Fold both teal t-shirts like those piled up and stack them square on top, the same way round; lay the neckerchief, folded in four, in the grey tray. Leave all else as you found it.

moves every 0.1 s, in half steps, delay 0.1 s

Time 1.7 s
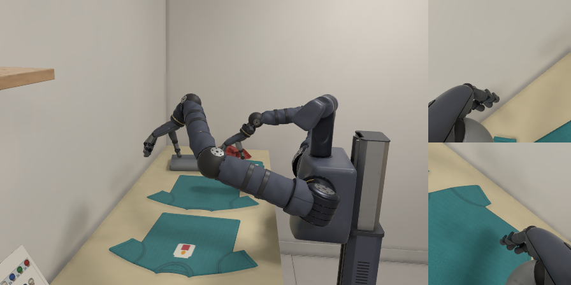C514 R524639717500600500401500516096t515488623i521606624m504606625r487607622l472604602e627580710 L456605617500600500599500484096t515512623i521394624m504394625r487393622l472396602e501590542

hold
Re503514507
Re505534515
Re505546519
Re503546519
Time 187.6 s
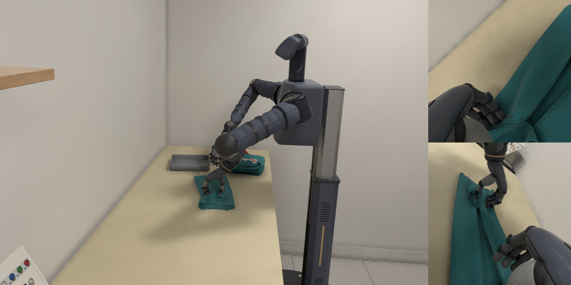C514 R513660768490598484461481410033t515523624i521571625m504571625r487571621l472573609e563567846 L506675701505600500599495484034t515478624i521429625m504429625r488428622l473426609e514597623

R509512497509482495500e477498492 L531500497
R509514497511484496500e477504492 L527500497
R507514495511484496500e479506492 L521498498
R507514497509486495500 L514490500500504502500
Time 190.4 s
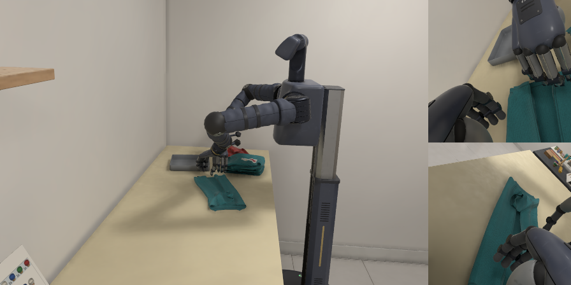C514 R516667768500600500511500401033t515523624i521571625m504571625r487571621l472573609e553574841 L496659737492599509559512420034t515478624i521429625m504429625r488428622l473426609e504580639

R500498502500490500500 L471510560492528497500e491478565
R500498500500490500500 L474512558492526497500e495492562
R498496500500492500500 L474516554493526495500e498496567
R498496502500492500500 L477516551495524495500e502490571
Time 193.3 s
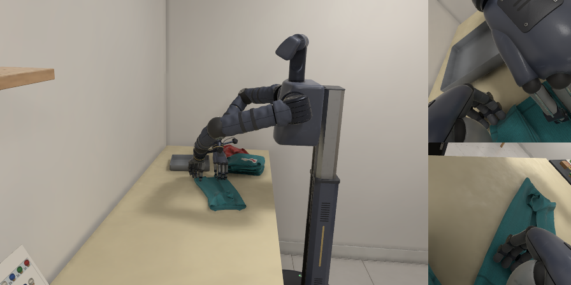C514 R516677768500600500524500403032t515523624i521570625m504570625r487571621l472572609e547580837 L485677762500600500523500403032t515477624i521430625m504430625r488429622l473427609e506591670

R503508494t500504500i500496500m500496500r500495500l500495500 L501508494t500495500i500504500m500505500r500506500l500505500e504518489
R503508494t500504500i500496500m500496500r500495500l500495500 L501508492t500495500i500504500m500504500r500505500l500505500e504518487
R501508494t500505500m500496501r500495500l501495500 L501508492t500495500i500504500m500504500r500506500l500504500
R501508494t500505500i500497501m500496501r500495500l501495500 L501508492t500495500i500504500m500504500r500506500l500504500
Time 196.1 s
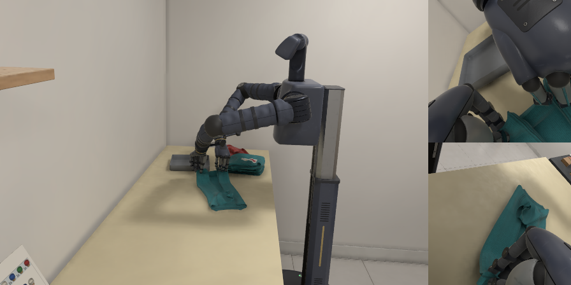C514 R518663760498600506522506403000t514533625i522548625m502549626r487547622l472549609e544571836 L487663753499600506522506403000t513460625i516445626m504445626r487453622l473451609e503585654

R509452461508502501500t505534485e478472486 L510452465508502501500e499472449
R512454457508502501500 L511454459508502501500e504478444
R512458455508502501500 L510458455508502501500e508482441
R513462451508502501500 L512464453508502501500e510480441
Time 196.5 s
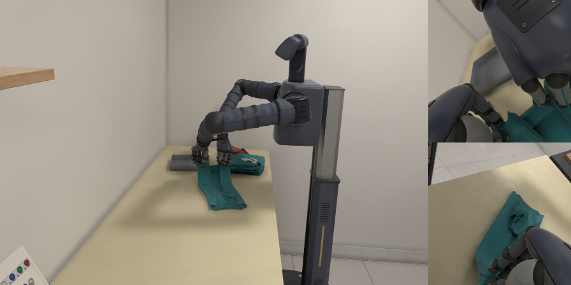C514 R520653752497599512521512403000t514533625i522548625m502549627r487547622l472549609e540565833 L489653746497599512521512403000t513460625i516445626m504445626r487453622l473451609e503580642

R513466449508500501500 L513468451508502501500
R516468446508500501500 L515468448508502501500
R516470442508502501500 L516470444506500501500
R517474438508502501500 L517474440506500501500
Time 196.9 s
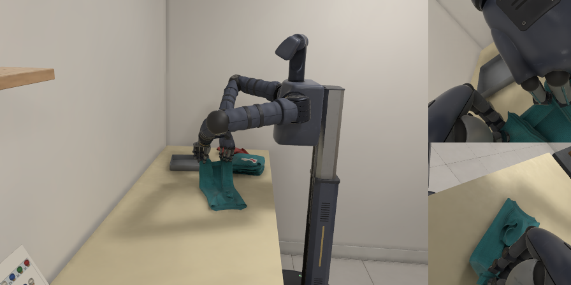C514 R523645741496598518520518404000t514533625i522548625m502549627r487547622l472549609e531559825 L492645735496598518520519404000t513460625i516445626m504445626r487453622l473451609e507576628

R517476438506502501500 L517478438508502501500
R517482440506502501500 L516482442508502501500
R516486444506500501500e468550460 L515486448506502499500
R514492454504498501500e488636488 L511492461504500499500m500511495
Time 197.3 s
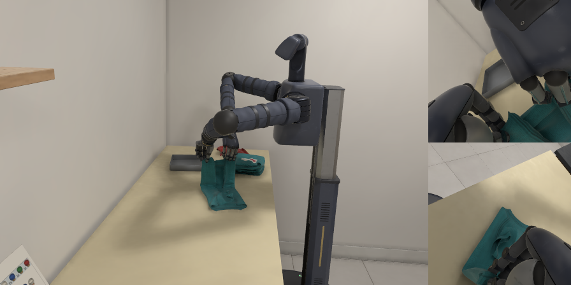C514 R526640728496597523519524405000t514533625i522548625m502549626r487547622l472549609e522555812 L495640722495597524519524405000t513460625i516445626m504445626r487453622l473451609e513573613

R506498475502500500500e510668502 L504498476502500500500
R500500488502502502500e518638491 L505500483502500500500
R502500486504502503500e514602480 L505498483
R506500479e511584471 L506500479502502500500
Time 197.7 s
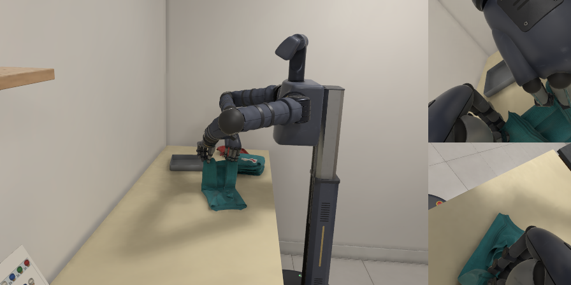C514 R528639721495596526519526405000t514533625i522548625m502549626r487547622l472549609e522584810 L497639716495596526519527406000t513460625i516445626m503445626r487453622l473451609e517571607

R507500469504500501500e513592451 L505502470504502501500
R507504459506500501500e517610424 L507506459506500501500e531500463
R509510451508502501500e520604408 L511508451508500501500e540510454
R511514447510502502500e518578410 L511512447508502501500
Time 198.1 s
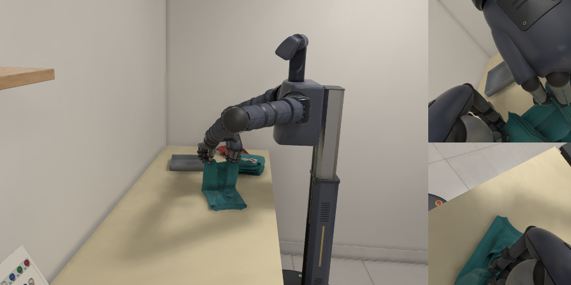C514 R529639715495596529518529406000t514533625i522548625m502549626r487547622l472549609e525605800 L498639709494596529518530406000t513460625i516445626m503445626r487453622l473451609e522570601

R511516447508500503500e515554417 L511516451508502501500
R511518451508500503500e510538429 L508520455508502501500
R508520457508500501500e509526439 L507522459506502501500
R507522461506500501500e507518448 L505522460506500501500
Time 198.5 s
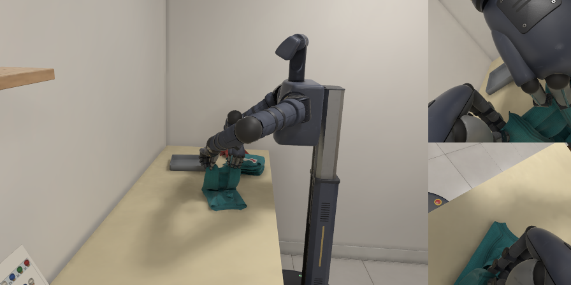C514 R531643704494594535517535408000t514533625i522548625m502549626r487547622l472549609e528619782 L500643699494593535517536408000t513460625i516445626m503445626r487453622l473451609e533576591

R506522465506500503500e508516457 L504522464506500501500
R506520468506500503500i497483492e507512461 L506522468506502503500
R504516474 L504516476504502503500
L502508488502500500500
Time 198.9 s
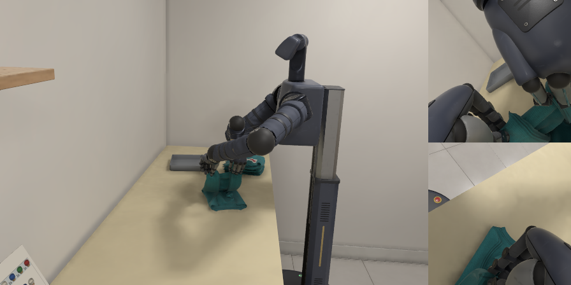C514 R532647696493592539516540410000t514533625i522548625m502549626r487547622l472549609e530622772 L501647691493592539516540410000t513460625i516445626m503445626r487453622l473451609e543584586

hold
hold
hold
hold
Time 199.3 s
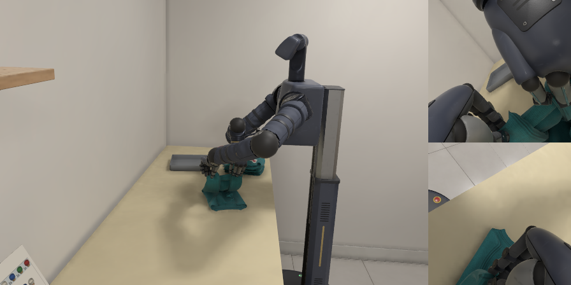C514 R532648695493592540516540410000t514533625i521548625m502549626r487547622l472549609e530623770 L502648689493591540516541410000t513460625i516445626m503445626r487453622l473451609e545585585

L500500500
hold
hold
hold
hold
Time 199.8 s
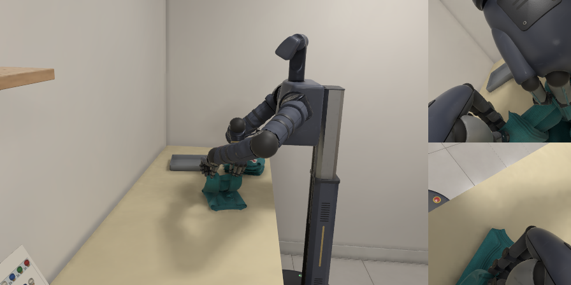C514 R532648695493592540516540410000t514533625i521548625m502549626r487547622l472549609e530623770 L501648689493591540516540410000t513460625i516445626m503445626r487453622l473451609e544585585

hold
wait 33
R502508490502502500500 L501506492502500500500
R505514483504502501500 L503514482
R506520475504500501500 L506522475504500501500
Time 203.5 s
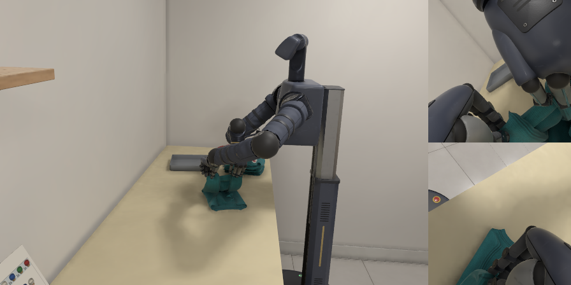C514 R533650694493591541515541410000t514533625i521548625m502549626r487547622l472549609e530623770 L502649688493591541516541410000t513460625i516445626m503445626r487453622l473451609e545586585

R507524471504500501500 L507524473
R507528471504500501500 L507528471504500501500
R505530470504500501500 L505532472504502501500
R505534472 L505534472504502501500
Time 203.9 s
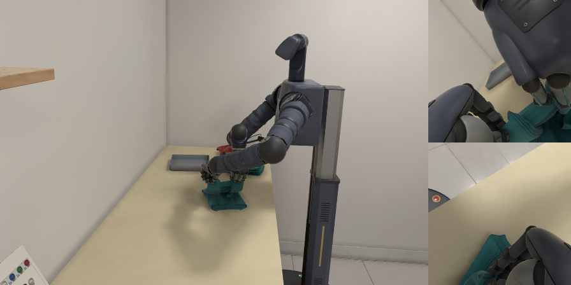C514 R534655688493590544515544412000t514533625i521548625m502549626r487547622l472549609e531624764 L503655682493590543515544411000t514459625i516445626m503445626r487453622l473451609e551590583

R505534472502502500500 L505534472
R504534474 L504536474502500500500
R504536474502500502500 L504536476502500500500
R506536479502500502500e503500482 L503534480
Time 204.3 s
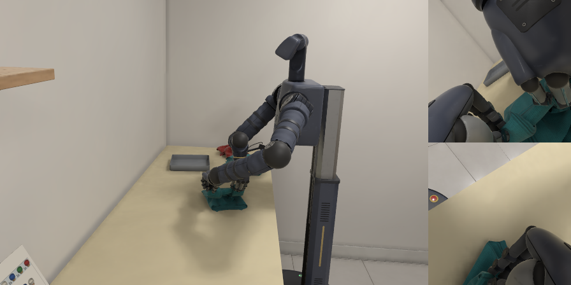C514 R535663682493589545514546412000t514533625i521548625m502549626r487547622l472549609e533625758 L504663677493589545515546412000t514459625i516445626m503445626r487453622l473451609e555594583

R503532482 L503532482502502500500
R500528486 L500528486e511524506
R502522488500500500500 L502524490
R501512494 L501514494
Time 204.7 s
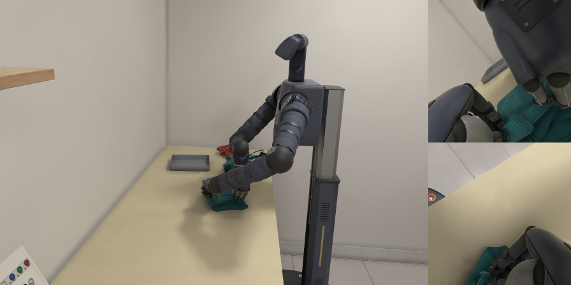C514 R535669678492588546514547413000t514533625i521548625m502549626r487547622l472549609e534625755 L504669673493588546514547413000t514459625i516445626m503445626r487453622l473451609e558598584

R500504498 L500504498
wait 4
Rt505534486
R500498500t504528489i498489495m503495496r500505501l499504501 L500498498t504476489i503516494m501506496r500496501l498496501
R500498498t502509497i500507501m501510500r499516501l498514502 Lt502498497i504500498m501493498r499483502l497486502
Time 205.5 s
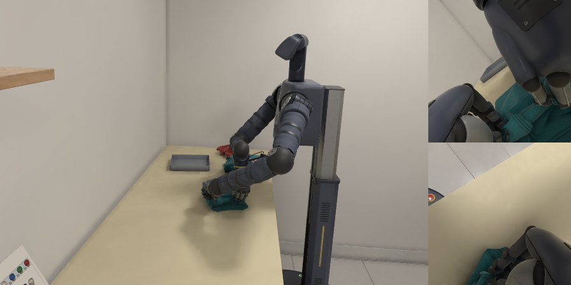C514 R535671677492588546514547413000t514533625i521548625m502549626r487547622l472549609e534626754 L504670672493588546514547413000t514459625i516445626m503445626r487453622l473451609e558599584

R501498496t501488500i500522502m500522500r499524500l500526501 L500498498t501518500i504484500m501481499r498471502l499474501
R501498496t501480501i501524501m501521500r500523499l501521500 L500498498t500524500i503479499m501484499r500479500l501479500
R500496498t501479500i500519499m501514498r501514499l501511499 L500498498t500524500i502480499m500486500r502491498
Rt500491500i500511499m501510499r501508499l501507499 L502498498t500511500i500491499r501495498l502493499
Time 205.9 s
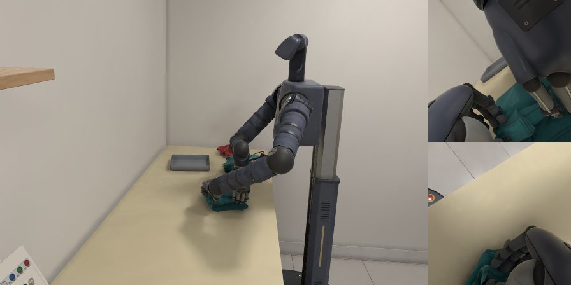C514 R535670677492588546514547413026t515525625i521566627m503567626r486569622l471572611e534626753 L504670672493588546514547413027t515473624i521432626m504430625r486428624l471428611e559599584

R502498498i500505499m500506499l501505499 L502498498t500503500i500498500l501495499
R503498496t500501500i500502500r500502500 L500498498
R501496494m500501500 L501496494t500499500
R503490484 L503490484498500500500
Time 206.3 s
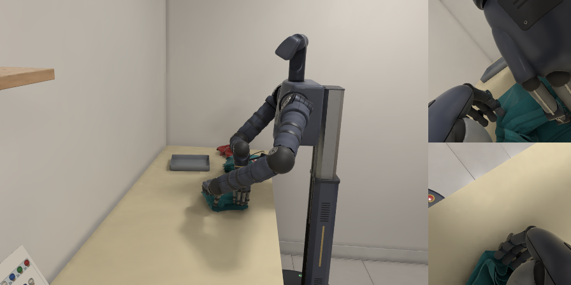C514 R536670676492588546514547413045t515516625i521577626m504577625r487577621l472579609e534625753 L505670671493588546514547413045t515484624i521423625m504423625r487423622l473421609e559598583

R504484474496500499500 L505482472496500499500
R505478470494500499500 L505476470494500499500
R506472475492500499500 L506474475492500499500
R504468489490500498500 L504470489490500498500
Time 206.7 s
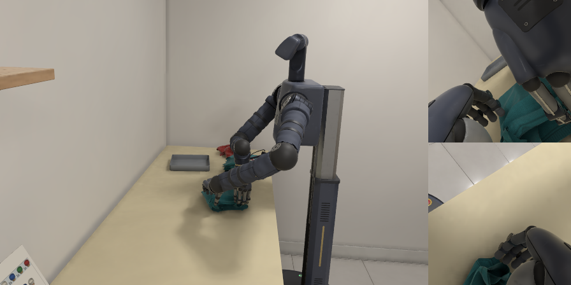C514 R536666671493589544514545412045t515517624i521577626m504577625r487577621l472579609e534624749 L505666666493590544514544411045t515483624i521423625m504423625r487423622l472421609e561594581

R500464502486500498500 L500464502486500498500
R496460513482500497500 L496458511482500497500
R496456522480498497500 L495456517480498497500
R496460526478498496500e489502551 L496460524478498496500
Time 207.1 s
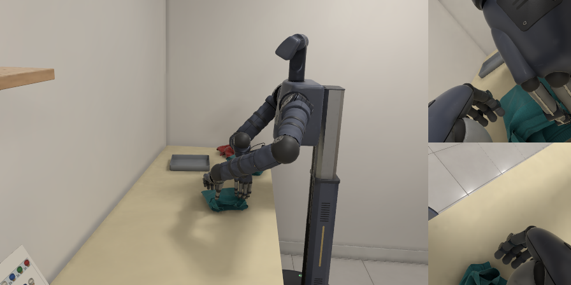C514 R537659670494594535515535408045t515517624i521577626m504577625r487577621l472579609e533624752 L506659665495594534515535407045t515483624i521423625m504423625r487423622l472421609e561587579

R493470527479498494500e488498559 L496468526478498496500
R493482531481498495500e502510557 L493482529480498497500
R492494533482498497500e516518558 L492492533482498497500
R493500539482498497500 L493498537483498495500
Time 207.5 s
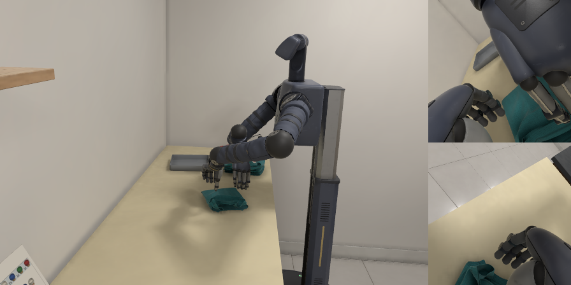C514 R535652676496598519517520403045t515517624i521577626m504577625r487577621l472579609e532625764 L504652670496598519517520403045t515483624i521423625m504423625r487423622l472421609e555584580

R492500545484498497500 L492500543484496497500
R489502553484498497500 L489502549484496497500
R488502557485498495500 L488500555484498497500e439512538
R487504561487498496500 L488500559484498497500
